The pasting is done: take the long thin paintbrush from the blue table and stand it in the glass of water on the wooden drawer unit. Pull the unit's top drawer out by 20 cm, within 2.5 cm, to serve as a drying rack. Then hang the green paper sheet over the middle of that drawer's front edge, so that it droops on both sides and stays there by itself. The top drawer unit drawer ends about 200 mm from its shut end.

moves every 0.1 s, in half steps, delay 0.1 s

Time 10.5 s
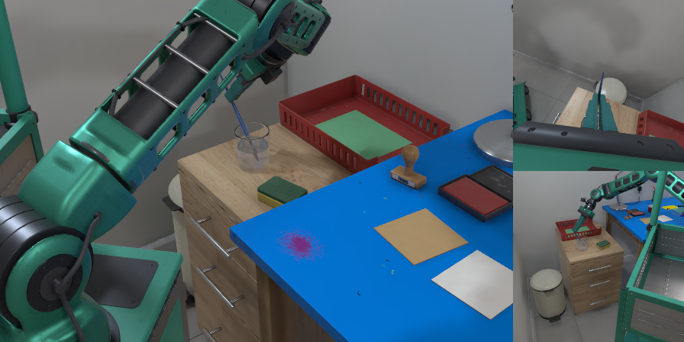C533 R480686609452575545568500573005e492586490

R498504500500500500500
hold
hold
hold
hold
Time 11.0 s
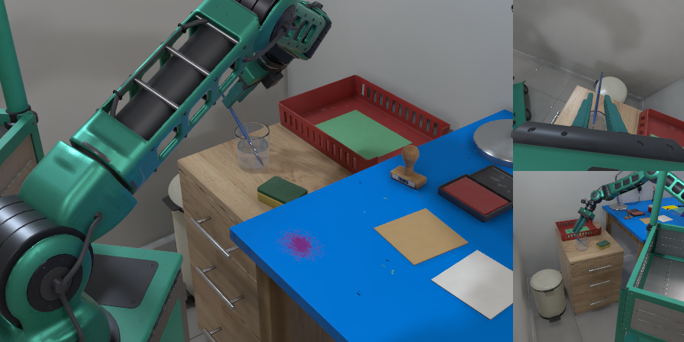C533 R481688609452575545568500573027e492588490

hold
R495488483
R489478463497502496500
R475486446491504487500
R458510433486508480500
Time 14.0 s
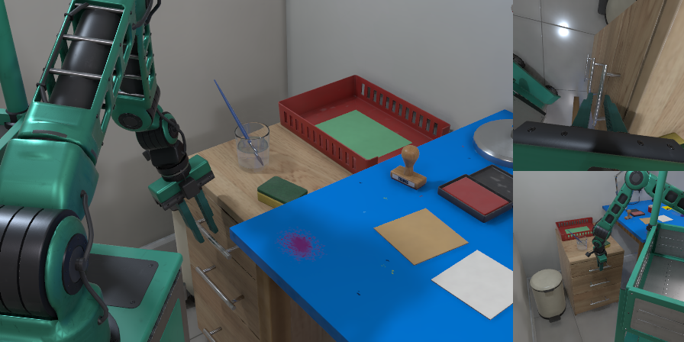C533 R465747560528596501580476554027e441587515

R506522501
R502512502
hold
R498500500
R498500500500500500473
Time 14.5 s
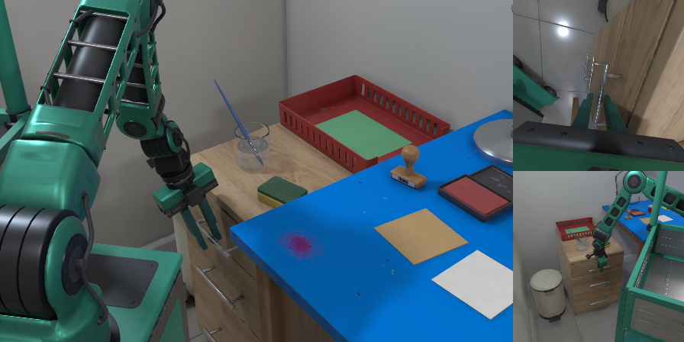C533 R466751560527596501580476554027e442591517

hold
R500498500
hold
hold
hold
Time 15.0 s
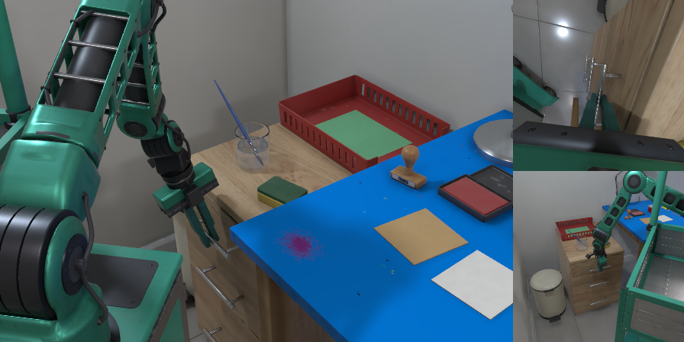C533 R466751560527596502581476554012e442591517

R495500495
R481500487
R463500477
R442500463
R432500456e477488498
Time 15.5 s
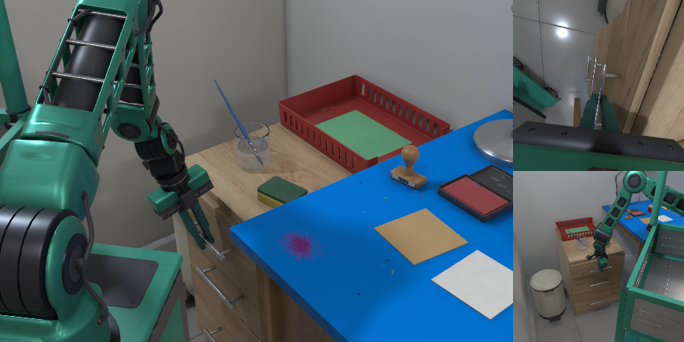C533 R464751558528596502581475553012e441591517

R430500457
R430500457
R430500457
R430500457
R433500458
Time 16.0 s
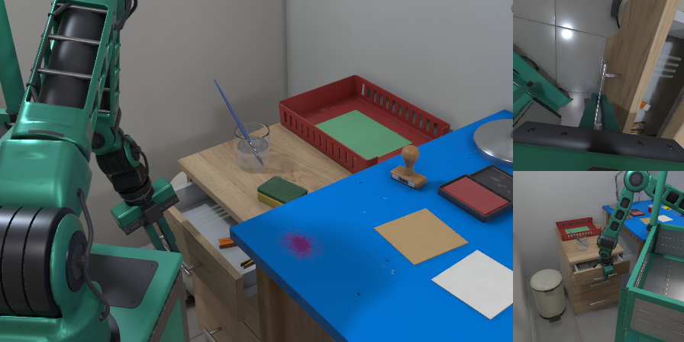C533 R444751546528596502581475553012e432587516

R433500458
R431500459
R435500460
R444500466
R459500476
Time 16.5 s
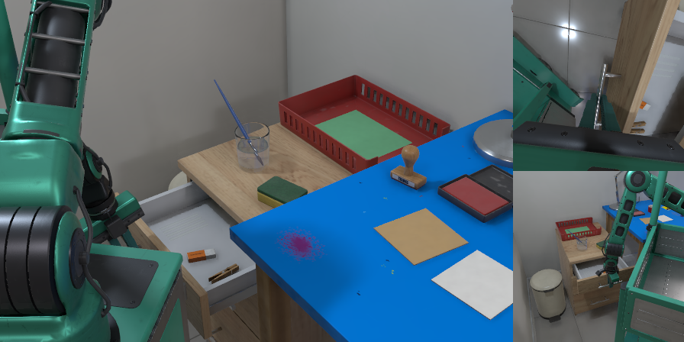C533 R428751536528596502581475553012e423586516

R477500488
hold
hold
R498500500500500500500
hold
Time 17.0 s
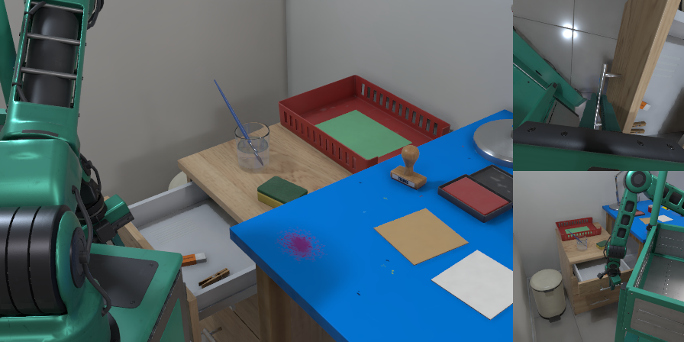C533 R424751533527596502581476553012e420586516

hold
hold
R498500500500500500500
hold
hold
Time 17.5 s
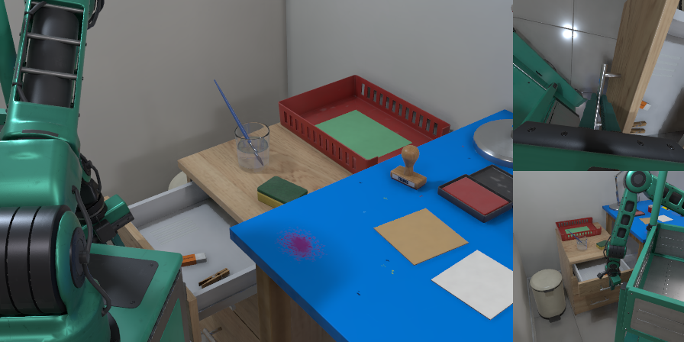C533 R424751533527596502582476552012e420586516

hold
R498500500500500500515
hold
hold
hold
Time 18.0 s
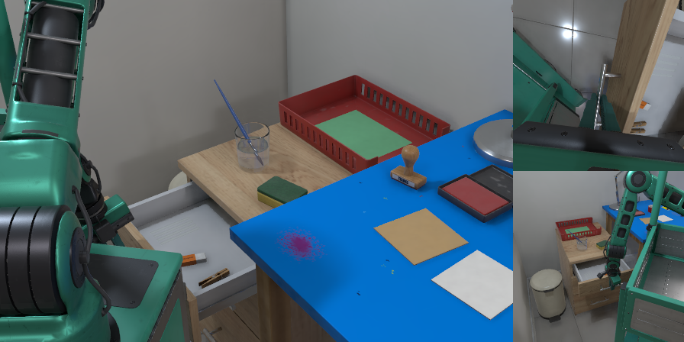C533 R424751533527596502582476552012e420586516

R500498500
R496486501498496498500
R490468500498494498500
R486442501498494498500
R491416504497492496500e524436465
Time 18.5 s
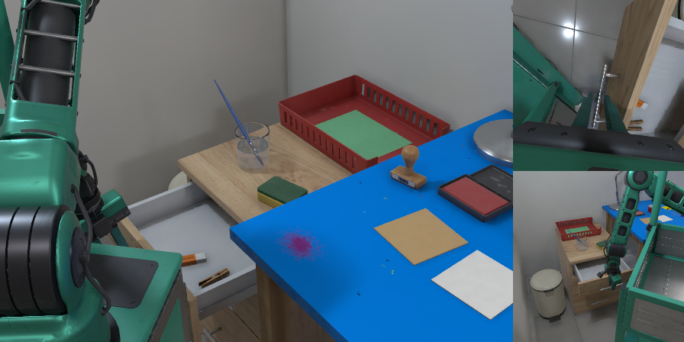C533 R423748533528596502580476554027e419583515

R502402508496486493500e533428459
R516396511494480491500
R526396517492478489500e521428449
R534396520491476487506e525434450
R545406524491474485500e530446455
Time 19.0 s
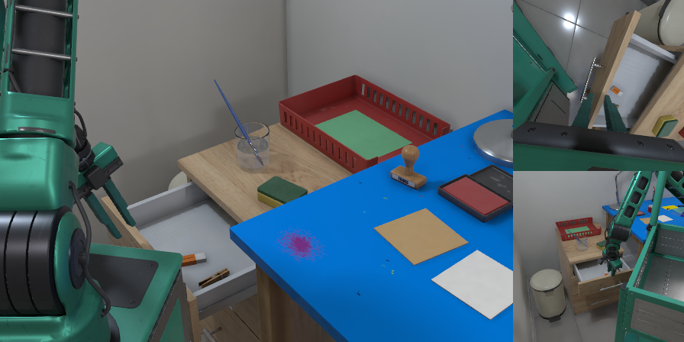C533 R426718536534594503568473568027e421564503

R559416529491472485512
R574428534491472485500
R583440539491472485506
R588452542491472485500
R594460545493472485507
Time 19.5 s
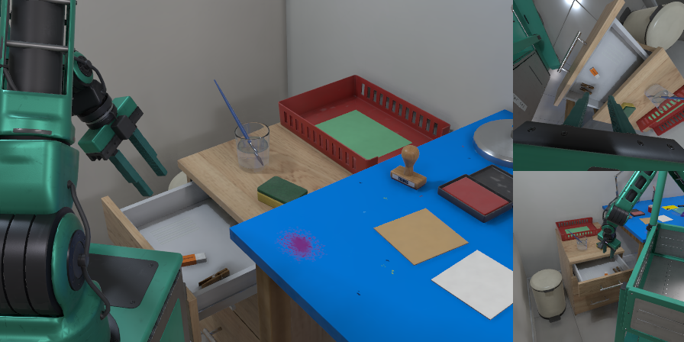C533 R446698545544589506543473586045e425553493

R596462544493472487500
R594462543493472487507
R594464545493472485500
R593468547493472485505
R596472551493472487500
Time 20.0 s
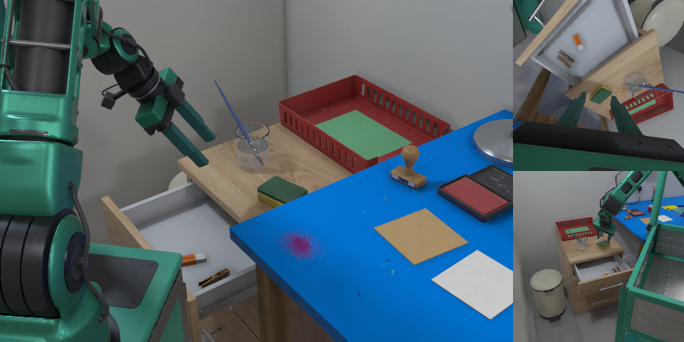C533 R472688557553584513515476596064e431551491

R590478552493474487503
R591484560493474487500
R590492562494476489500
R586498565496476489500
R583506569496476489503e538540529
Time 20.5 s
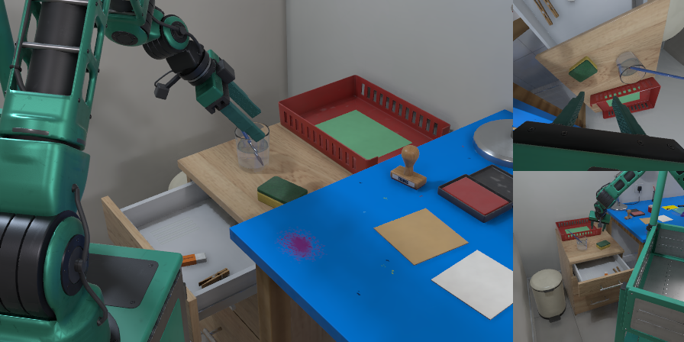C533 R498684573558579520489483598067e439555493

R581514572496478489500e538550535
R575520573496480491500e542556537
R576524575496482493500
R572526574496482493500
R570530576496480491500
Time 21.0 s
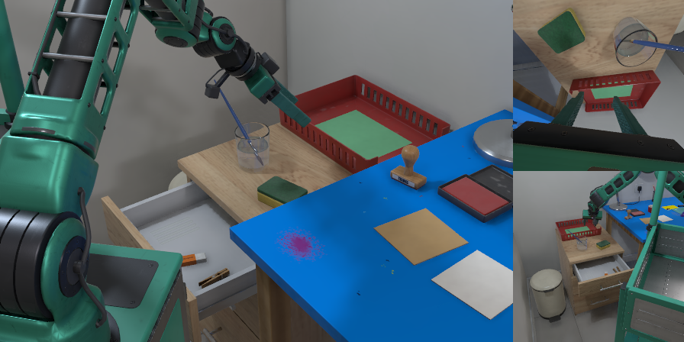C533 R521689592560575527470490595070e446568503

R570530576498482490500
R570530574498482492500
R570530576496482493500
R565534571496484493500
R559542564499486494500
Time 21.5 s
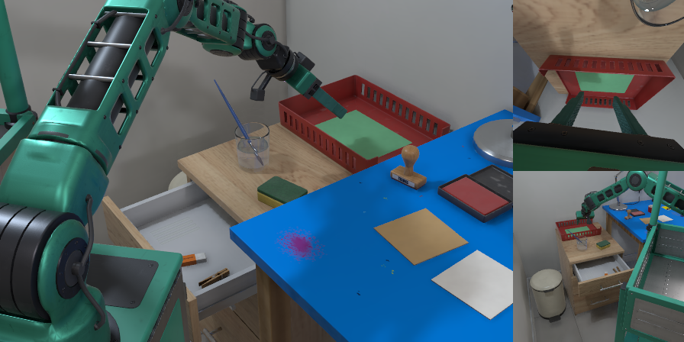C533 R541697613560572534453498588070e455590513

R551550551501488496500
R543560541501492496500
R532564530
R522562520502498500500
R519556515
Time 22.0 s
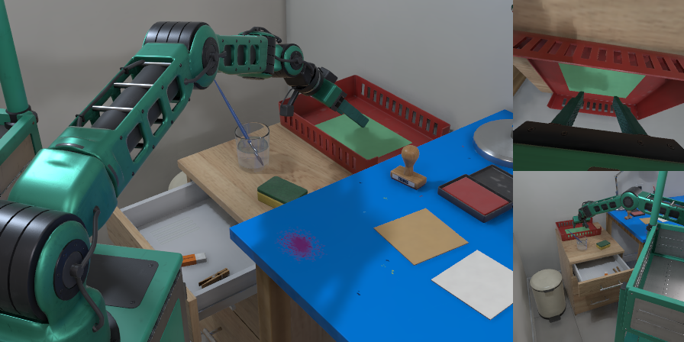C533 R553711624560571537447500585070e463618518

R514546511
R507528507
hold
R498500500500500498500
hold
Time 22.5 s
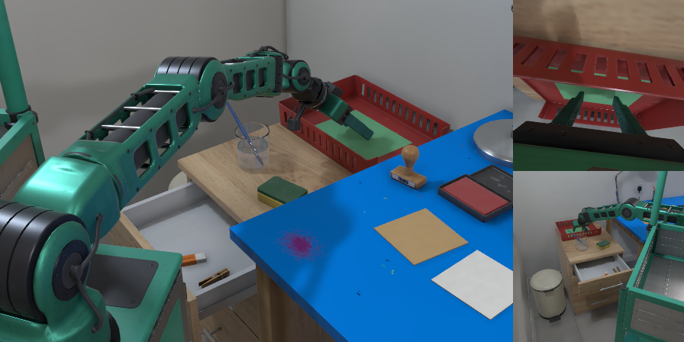C533 R557721627560571538447500585070e465633518

hold
hold
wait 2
R499498496
hold
hold
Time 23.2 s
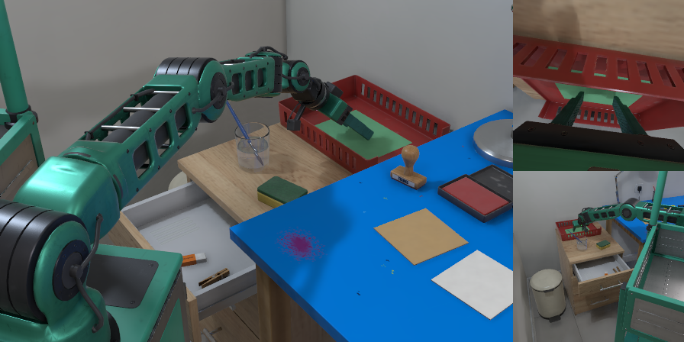C533 R557721626560571537447500585070e465634518

hold
R498502498
R497506496
R497510496
R498508498
R498506498
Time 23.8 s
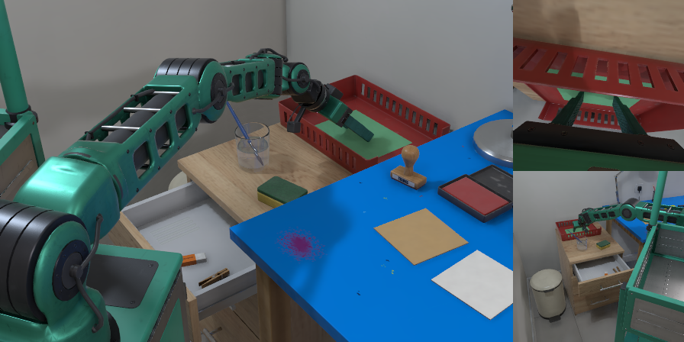C533 R557722626560571537447500585070e465634518

R498506498
R497508496
R497508496
hold
R497508496498500502460
R497510496498500502490
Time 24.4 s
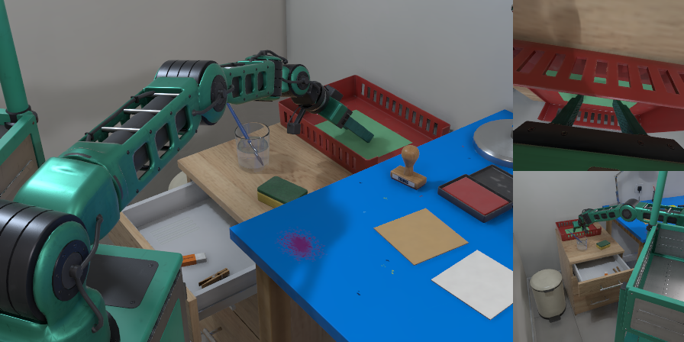C533 R557723626560570538447500585070e465635518

R497508496500500500490
R497508496500500500490
R497508496498500502490
R497508496498500502490
R497510496498500500490
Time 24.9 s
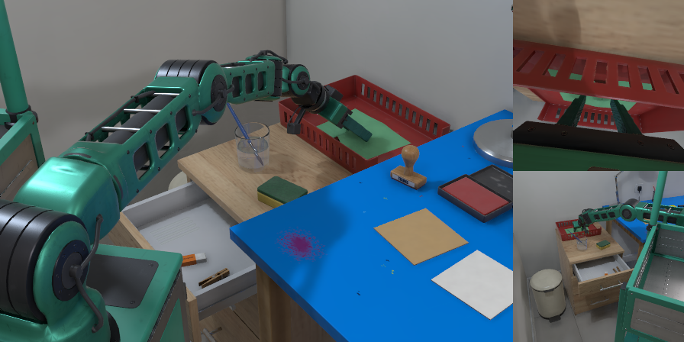C533 R557723626560570538447500585060e465635518

R497508496500500500490
R497508496500500502490
R497508496498500502490
R497508496498500500490
R497508496498500500490
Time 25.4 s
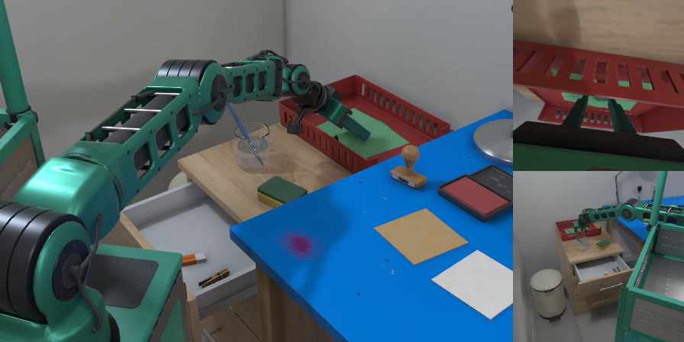C533 R557723626560570538447500585050e465635518

R497510496498500502490
R497510496498500502490
R497508494500500500490
R497508494500500500490
R497508496498500502490
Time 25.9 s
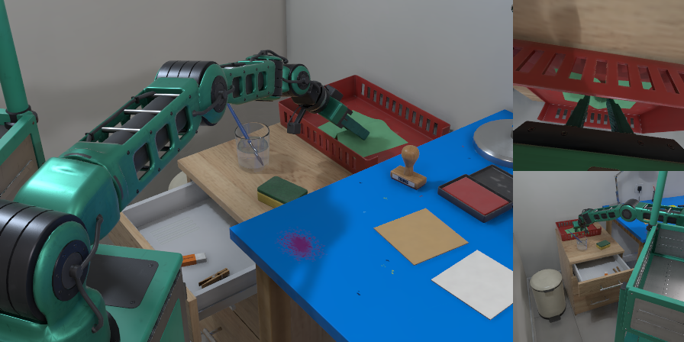C533 R557723626560570538447500585040e465635518

hold
R498508498498500500490
R498508498500500500490
R497510496500500500490
R497508496
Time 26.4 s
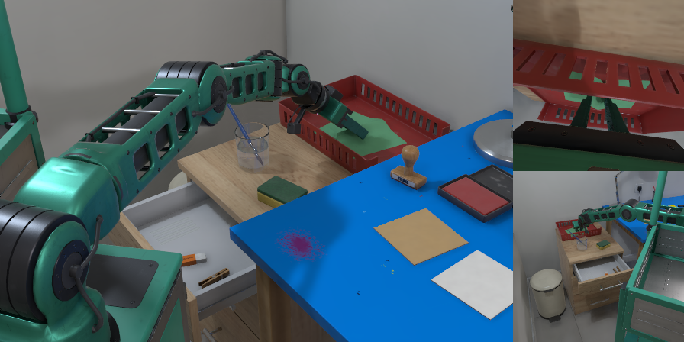C533 R557723626560570538447500585030e465635518

R497508496498500502490
R497510496498500502490
R497508496498500500492
R495508497498500500495
hold
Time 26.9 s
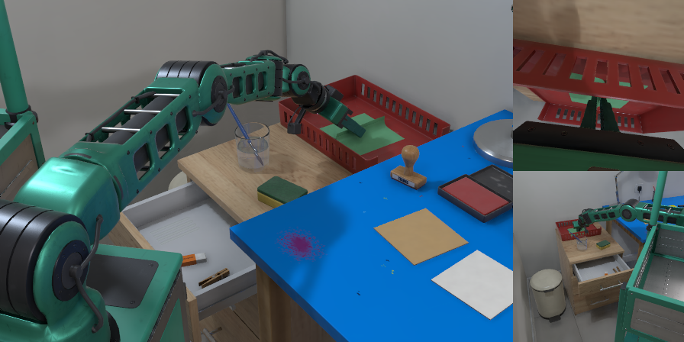C533 R557723626560570538447500585008e465635518

hold
R497510496
hold
hold
R497508496
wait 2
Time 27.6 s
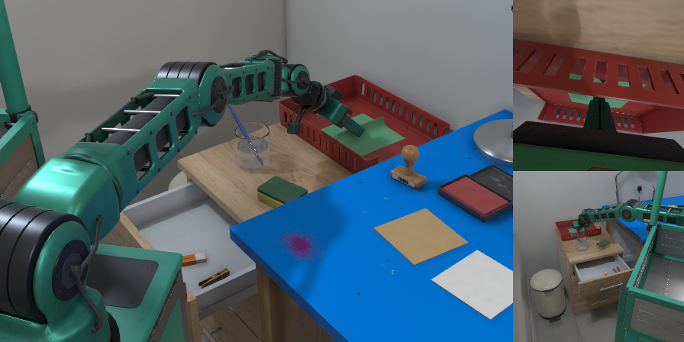C533 R557723626561570538447500585002e465636518

hold
hold
hold
hold
hold
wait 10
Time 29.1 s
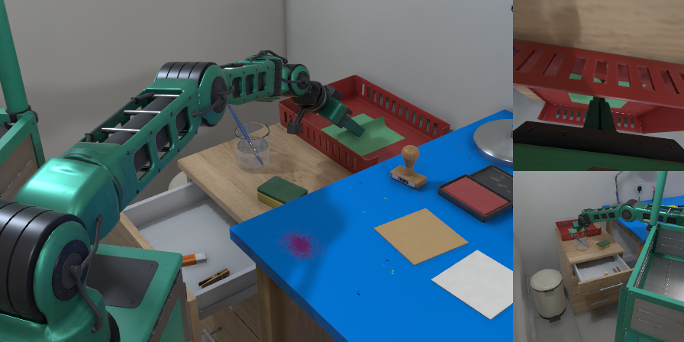C533 R557723626561570538447500585002e465636518

hold
hold
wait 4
R495482497
R493460493
R491434494
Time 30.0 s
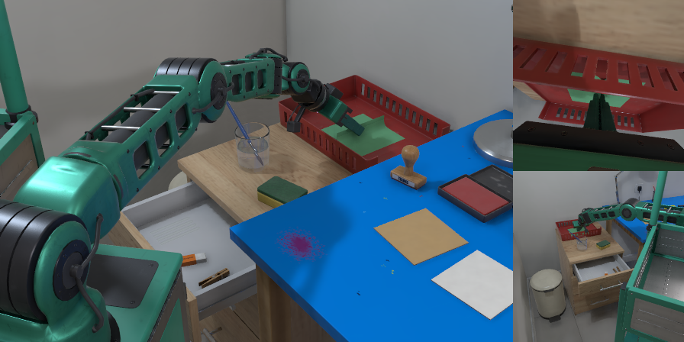C533 R557720626560570537447500585002e465634519

R491418494
R489408494
R486408492498498502500
R480406490498494500500
R474400483498492500500
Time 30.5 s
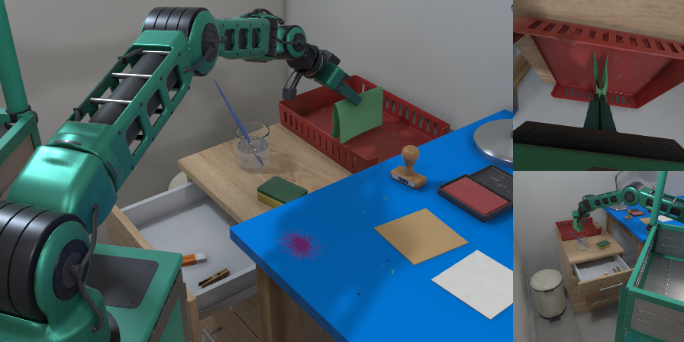C533 R554698624559571538446500584002e463611517

R463402477496488501500
R457404470494482501500
R443420458494476503500
R436438443493474504500
R425456431490472502500
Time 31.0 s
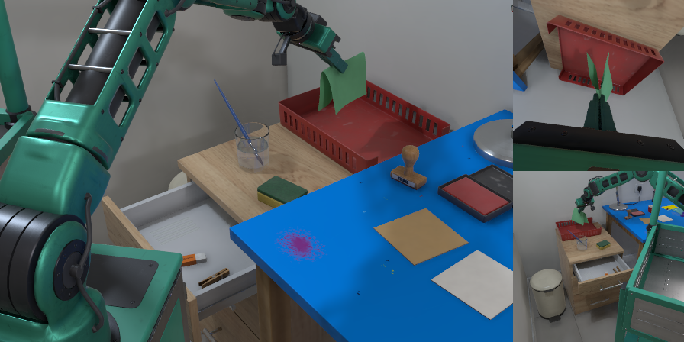C533 R544675617553572544434502575002e459579506

R424476425490470502500
R421484420493468504500
R419492418491468504500
R415496421491468504500
R418498422491468504500e497450444
